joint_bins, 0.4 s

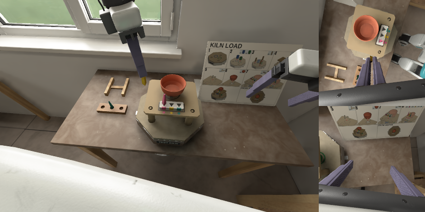R joints 85 60 -64 117 -99 101 59, 464 -277 238, 30 -2 -95, -9 -100 0, 112. L joints 120 40 -96 105 -65 89 7, 426 134 300, 7 -12 -99, -85 -53 1, 8. Torso joints 343. Base. Camera 142 16 524, 59 13 -80, 22 -98 0

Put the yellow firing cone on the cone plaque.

128 128 128 128 128 129 128 223 125 95 136 107 138 129 86 10 127 128 128 128
